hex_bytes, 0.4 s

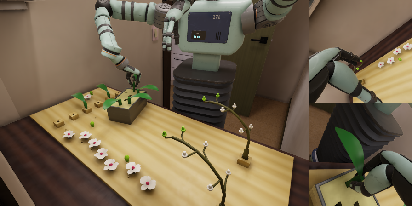R -112 344 803, -7 100 6, 99 6 13, 3, tips 13 27 104, 13 47 105, 5 38 53. L 50 97 526, 0 100 0, 41 0 91, 81, tips 13 10 103, 18 -89 104, 3 -89 105. Base. Camera 474, -1 49 87, 100 3 0

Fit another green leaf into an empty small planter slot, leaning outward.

7EC80D8EB800800800FFF800800800800800800800800800800800800800800800000800800800800800800800800800800800800
